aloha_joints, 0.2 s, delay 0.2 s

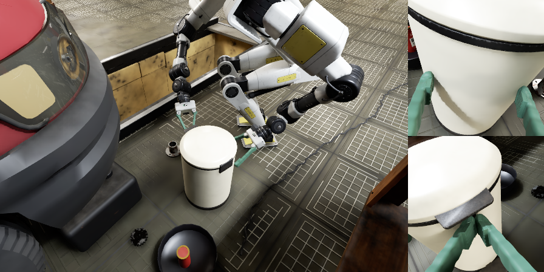R joints 95 -7 -105 68 -14 1 -131, 440 314 316, -15 85 -51, 99 15 -4, 0. L joints -11 24 -28 101 52 13 -148, 250 397 254, 84 25 -48, 29 -96 1, 124. Torso joints 20. Camera 414 1101 1083, -4 -71 -71, -100 5 0
[-0.197, 0.419, -0.482, 1.760, 0.899, 0.220, -2.582, 1.00, 1.665, -0.119, -1.833, 1.193, -0.250, 0.026, -2.282, 0.00, 0.020]

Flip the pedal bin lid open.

[-0.193, 0.414, -0.481, 1.762, 0.902, 0.213, -2.586, 1.00, 1.701, -0.098, -1.810, 1.283, -0.278, -0.027, -2.246, 0.00, 0.020]
